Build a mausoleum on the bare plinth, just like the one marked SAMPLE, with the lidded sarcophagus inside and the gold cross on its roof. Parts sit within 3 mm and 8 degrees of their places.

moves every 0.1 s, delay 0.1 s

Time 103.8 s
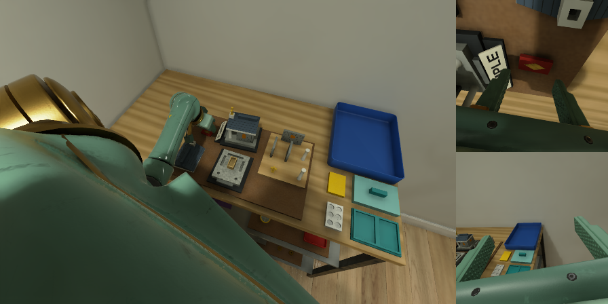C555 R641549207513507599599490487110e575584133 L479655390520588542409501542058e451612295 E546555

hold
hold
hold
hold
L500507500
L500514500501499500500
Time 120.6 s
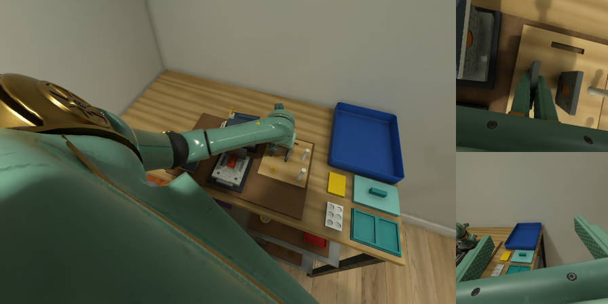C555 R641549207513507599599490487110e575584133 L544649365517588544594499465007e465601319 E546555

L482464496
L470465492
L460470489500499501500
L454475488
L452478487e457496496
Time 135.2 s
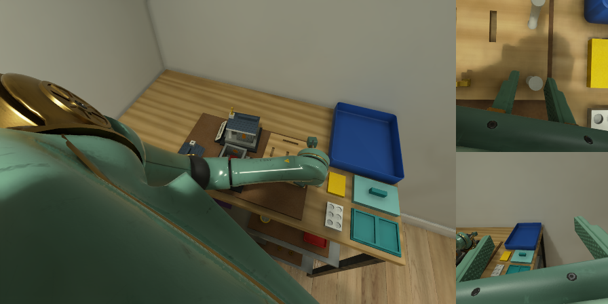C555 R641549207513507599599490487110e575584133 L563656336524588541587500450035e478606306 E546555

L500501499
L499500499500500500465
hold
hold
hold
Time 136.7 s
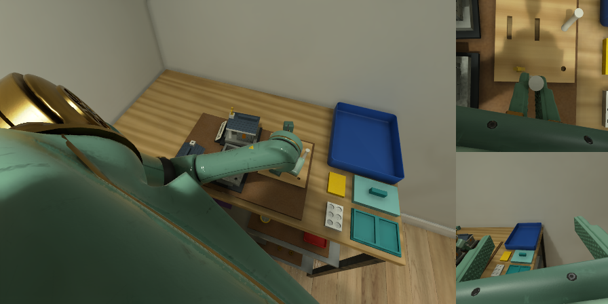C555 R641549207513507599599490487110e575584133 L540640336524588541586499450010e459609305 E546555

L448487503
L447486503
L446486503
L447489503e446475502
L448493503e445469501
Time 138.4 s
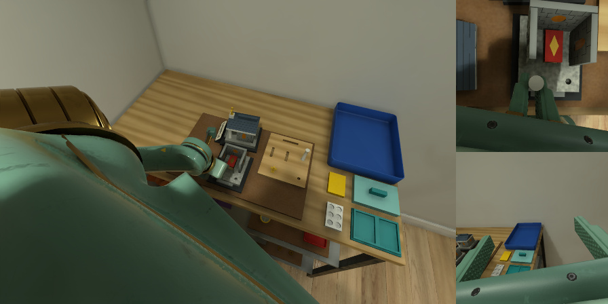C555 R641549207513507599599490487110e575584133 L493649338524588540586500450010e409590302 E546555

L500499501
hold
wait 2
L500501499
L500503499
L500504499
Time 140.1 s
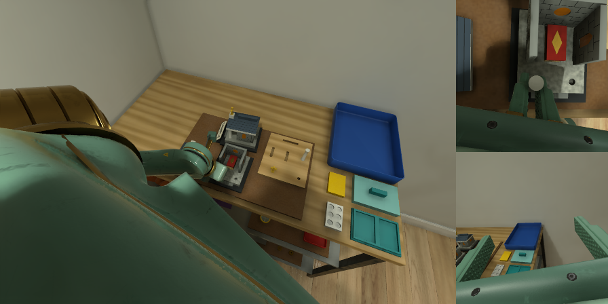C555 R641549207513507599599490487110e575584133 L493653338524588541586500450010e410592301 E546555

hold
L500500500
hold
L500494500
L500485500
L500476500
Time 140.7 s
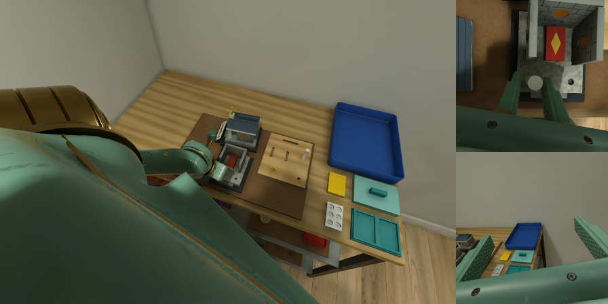C555 R641549207513507599599490487110e575584133 L493652338524588541586500450027e409591301 E546555

L500469501e497493507
L505473502e503499507
L513481503500501500500e511506507
L526489506500503500500e524516508
L538497509500504500503e536523509
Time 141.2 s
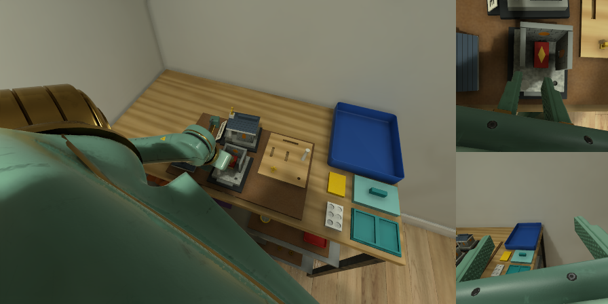C555 R641549207513507599599490487110e575584133 L497639339524588541586500449027e410590305 E546555

L545500510500505500500e543524509
L548501510500506500500e546521510
L550501510500507500500e547516510
L550501510500508499505e547512510
L550501511500508499500e545507510
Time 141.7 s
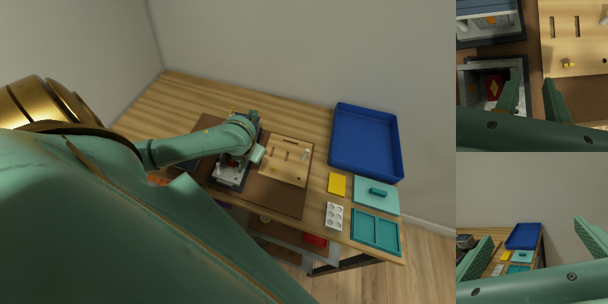C555 R641549207514507599599490487110e575584133 L523639345528588538580501440036e434602310 E546555

L550501511500507499500e545504510
L550500510500507499500e544500509
L550501510500508499500e544497509
L549501510500507499500e543494507
L548502510501506499500
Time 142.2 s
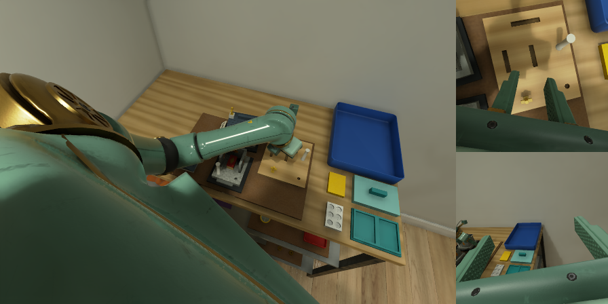C555 R641549207514507599599490487110e575584133 L550639351533588533570501429035e460603316 E546555

L545502509501505499500
L539503508500504499500
L528507506500503499500
L516511504500502499500
L505509502
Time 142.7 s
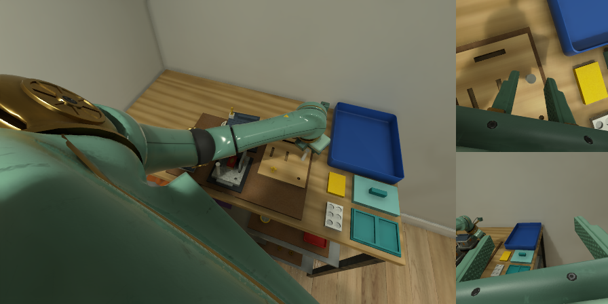C555 R641549207514507599599490487110e575584133 L571642356536588531564501424035e481598318 E546555

L500504501
hold
hold
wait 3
L499500499
hold
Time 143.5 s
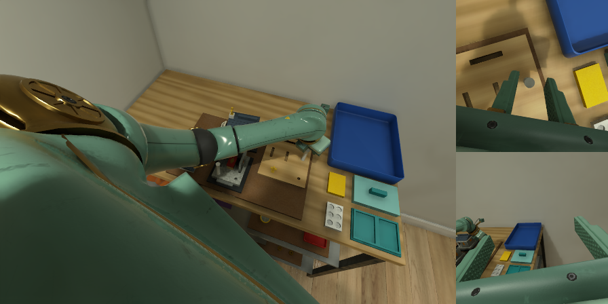C555 R641549207513507599599490487110e575584133 L572644356536588531564500423035e482597318 E546555

hold
L499508500
L498517501
L498523500
L499524500
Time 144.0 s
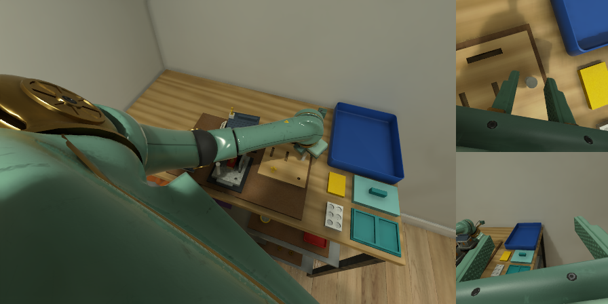C555 R641549207513507599599490487110e575584133 L571649356536588531564500423035e482598318 E546555

L499520500
L499513499501500500500
L499506499
hold
hold
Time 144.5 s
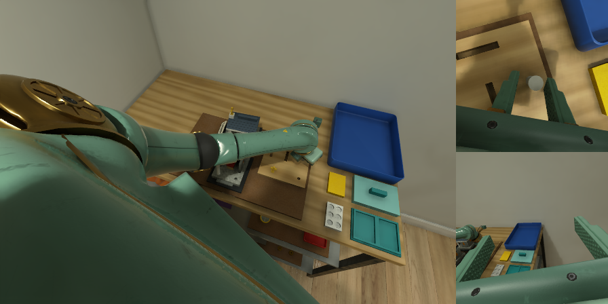C555 R641549207513507599599490487110e575584133 L571657356536588531564501423035e483598316 E546555

L500499500500500500465
hold
hold
L499500500
L499499500
L500491500
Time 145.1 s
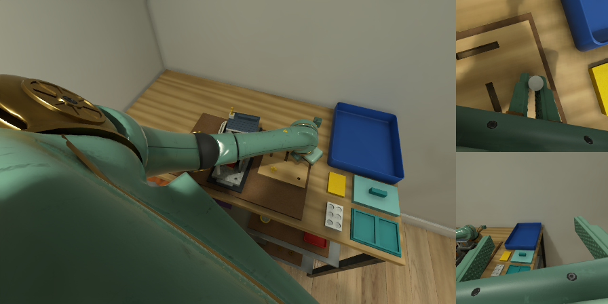C555 R641549207513507599599490487110e575584133 L571657356536588531564501423010e483598316 E546555

L498483500
L490479497
L480479493e477508500
L468480489
L458483485
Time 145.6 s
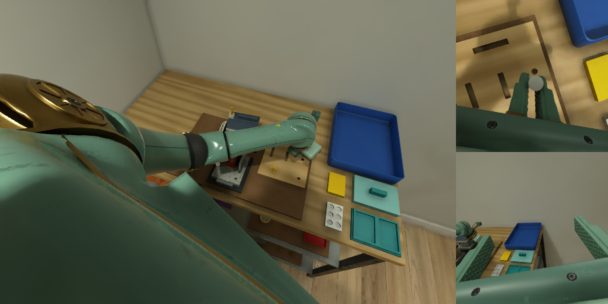C555 R641549207513507599599490487110e575584133 L565647354536588531564501423010e477600317 E546555

L453484484
L452484484
L453484484e454500497
L453484484e455497496
L453484484
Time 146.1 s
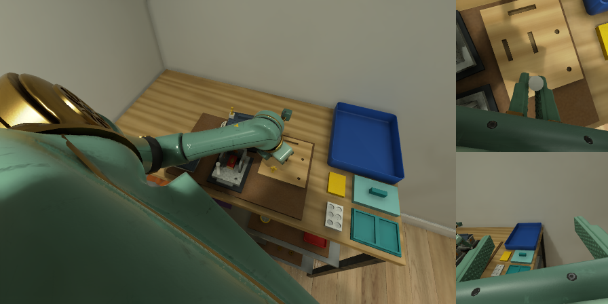C555 R641549207513507599599490487110e575584133 L539638344537588532564501423010e451602316 E546555

L453485483
L453488483
L454492484e452479496
L461503486e459481492
L472516490e470486490
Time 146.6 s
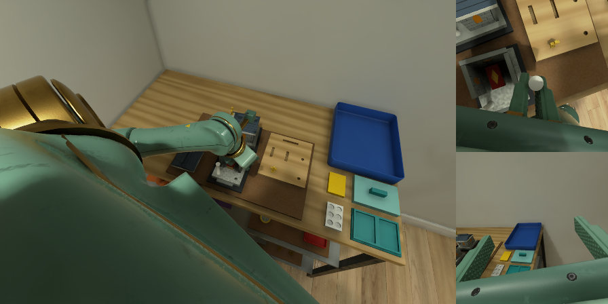C555 R641549207513507599599490487110e575584133 L514632335537588531564501423010e424594315 E546555

L484528494e483496488
L492536497
L497533499
L499523499
L499512499
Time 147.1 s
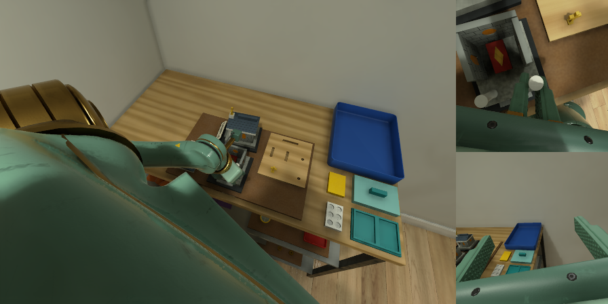C555 R641549207513507599599490487110e575584133 L508648333536588531564501423010e416592309 E546555

hold
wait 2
L500500500
L500502499
L500503499
L499504499
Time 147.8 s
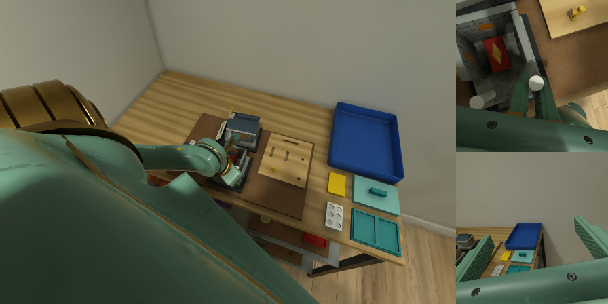C555 R641549207513507599599490487110e575584133 L508650332536588531564501423010e416593308 E546555

L499504499
L500504500
L500504501
L500504500
L500503500
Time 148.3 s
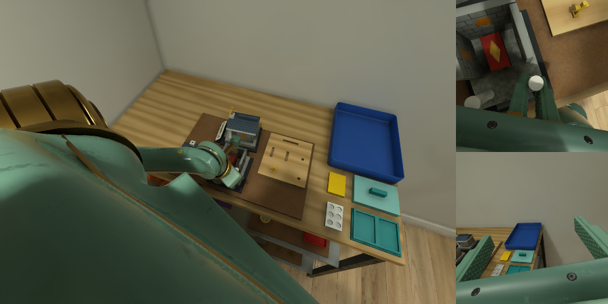C555 R641549207513507599599490487110e575584133 L508652332536588531564501423010e416593308 E546555

hold
hold
L500500500500500500517
hold
hold
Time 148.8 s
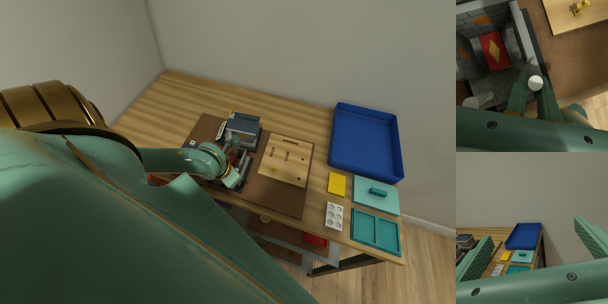C555 R641549207513507599599490487110e575584133 L508653332536588531564501423027e416594308 E546555

hold
L500499500
L500492500
L499482500e497497502
L499471501500499500500
L498465501499499501500
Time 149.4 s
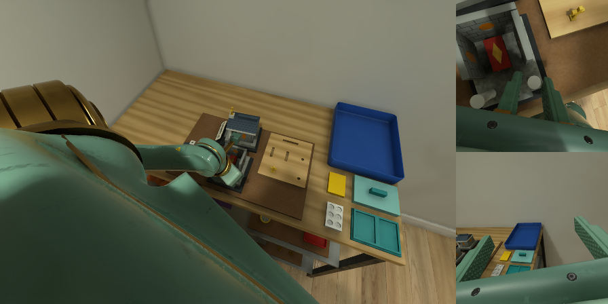C555 R641549207513507599599490487110e575584133 L508647332536588531564501423027e416593308 E546555

L493469505497497502500
L485477510496494503504
L474490516494492504500e487477512
L466501521492489505500e484473511
L463507522491488506500e486473510
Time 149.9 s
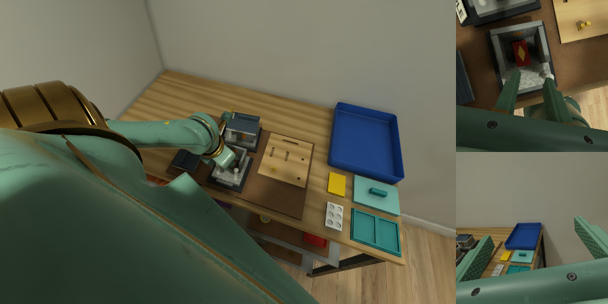C555 R641549207513507599599490487110e575584133 L499636337529592527572498430031e411584315 E546555

L464511520490487507500e489477509
L465512520490487507500e492479508
L466512519490487507500e494481508
L464512519490487507500e496484507
L464512520491488507500e497487506
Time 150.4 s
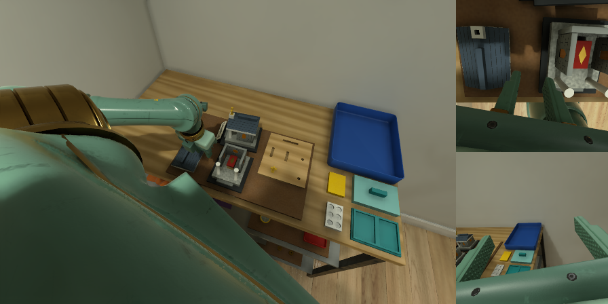C555 R641549207513507599599490487110e575584133 L479642349512598514587496451031e405571320 E546555

L464513520492489507500e499490505
L467514518493490506500e500495503
L477515512495493504500
L488515506497496502500
L496509502
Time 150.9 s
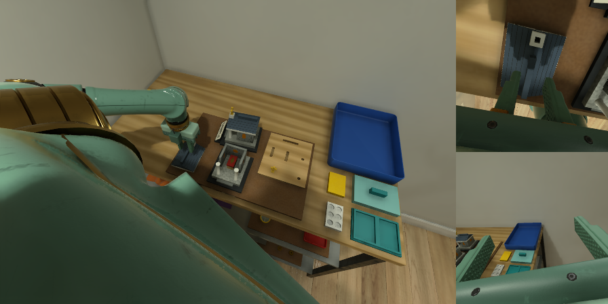C555 R641549207513507599599490487110e575584133 L463650358501600501595499467031e405567321 E546555

hold
hold
hold
hold
L500505502
L501510502500501501500
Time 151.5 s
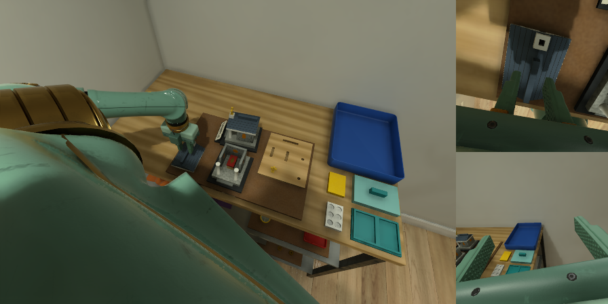C555 R641549207513507599599490487110e575584133 L463652358501600501595499468031e405569321 E546555

L502511501
L501510500501500500469
L500506499
L500501500500500500500
hold
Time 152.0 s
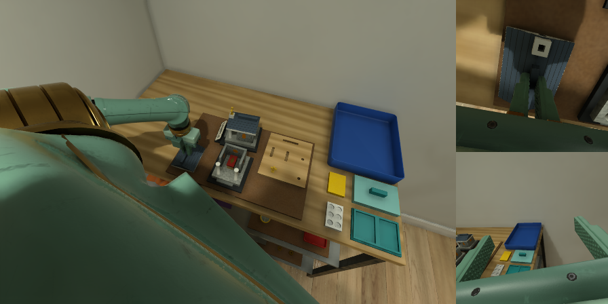C555 R641549207513507599599490487110e575584133 L463656359500600502595500467009e407574320 E546555

L500498500
L500492500500497500500
L500483501500493500500
L500477501500485500500
L500474500500476500500e494480506
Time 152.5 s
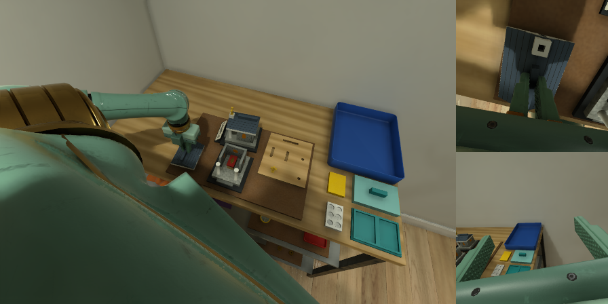C555 R641549207513507599599490487110e575584133 L463652359500600502597500475009e406571321 E546555

L500474500500472500500e495481505
L502476499500471500500
L505479498500470500500
L508482498500470500500
L510485497500470500500
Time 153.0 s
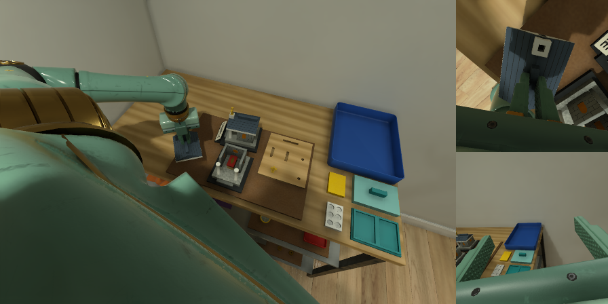C555 R641549207514507599599490487110e575584133 L465639358500600502595499530009e404560324 E546555

L512486496500470500500
L513489496500470500500e506502505
L515491495499470500500e506508503
L516493495499470500500e507510503
L516494495500470500500e508511503
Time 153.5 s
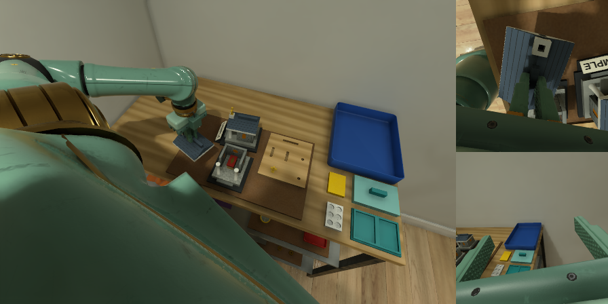C555 R641549207514507599599490487110e575584133 L472633356500600501563499578009e407559327 E546555

L516495495500470500500e508513502
L515496495500470500500
L516496495500470500500
L516497494500470499500
L516498494500470499500
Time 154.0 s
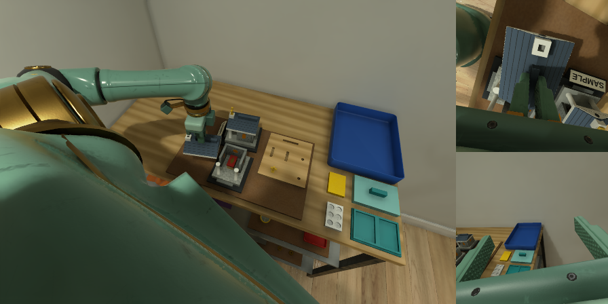C555 R641549207514507599599490487110e575584133 L481631353500600501509499600009e412566329 E546555

L516497495500470500500
L517497494500470500500e514515502
L518497494500470500500
L518498494500470500500
L518497494500470500500
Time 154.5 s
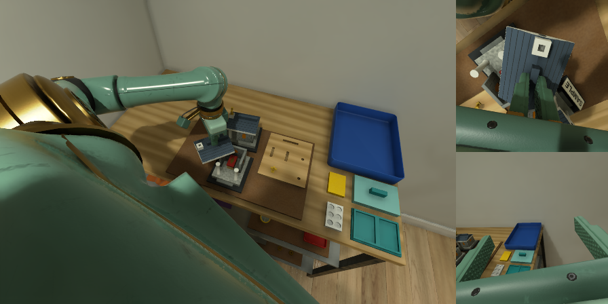C555 R641549207514507599599490487110e575584133 L490630350500600501453499588009e419572331 E546555

L519497493500470500500
L521497493500470500500
L522499492500471499500e520513502
L522502493500474499500
L514507495500481500500
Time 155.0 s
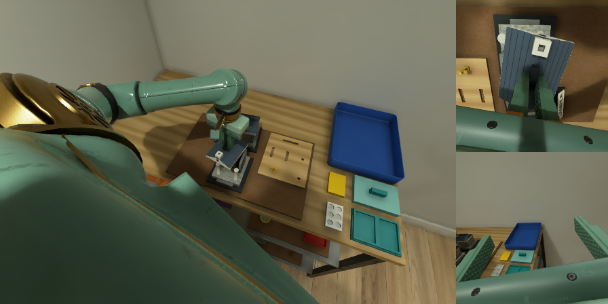C555 R641549207514507599599490487110e575584133 L501629346500600501413500549009e428578333 E546555

L507510497500488500500
L502507499500494500500
hold
hold
hold
hold
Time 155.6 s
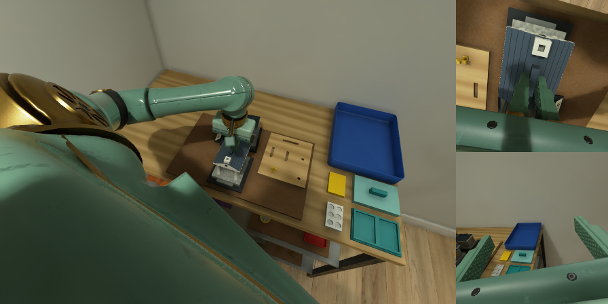C555 R641549207513507599599490487110e575584133 L504633346500600501406500534009e433582333 E546555

hold
L498501499
L497503498
L498503498
L499504499
L500504499
L500504499
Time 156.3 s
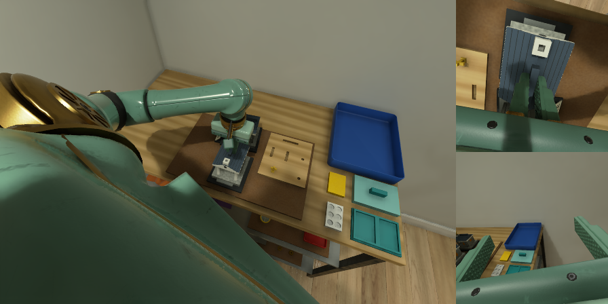C555 R641549207513507599599490487110e575584133 L503635345500600501406500534009e432582332 E546555

L500502500501500500500
hold
hold
L499500500500500500514
L499500500500500500512
